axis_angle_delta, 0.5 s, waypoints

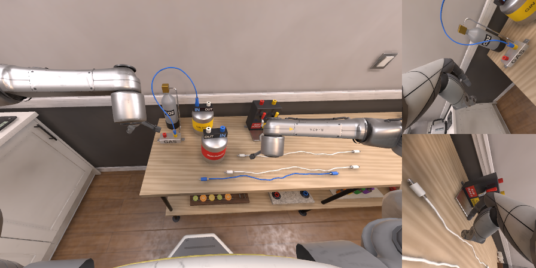R 542 -385 95, 4 -55 -84, 100 -2 6, 17, tips 15 27 134, 17 74 135, 7 47 80, -11 43 71. L 546 259 279, 6 54 -84, -100 2 -6, 17, tips 15 -28 134, 17 -74 136, 7 -47 80, -11 -43 71. Base. Camera 135 -5 664, 68 -4 -73, -5 -100 0

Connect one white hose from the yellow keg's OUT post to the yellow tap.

right position: -0.4 -0.6 -0.4; rotation: -0.97 0.23 0.03 1.8; thumb: 0.0 0.0 0.0; index: 0.0 0.0 0.0; middle: 0.0 0.0 0.0; ring: 0.0 0.0 0.0
left position: -0.2 0.1 0.4; rotation: 0.99 0.13 0.09 2.1; gripper: 1.6; thumb: 0.0 0.0 0.0; index: 0.0 0.1 0.0; middle: 0.0 0.0 0.0; ring: 0.0 0.0 0.0
base: 0.0 0.0 0.0
